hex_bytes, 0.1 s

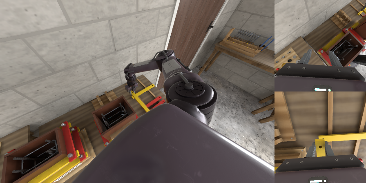R -48 724 527, 1 100 0, 80 -1 60, 30. L -673 395 5, 8 87 49, 99 0 -17, 60. Base. Camera 810, 0 80 60, 100 0 0

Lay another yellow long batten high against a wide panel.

7038BF72C8057DA7C5FD3800800800800800800736800800800
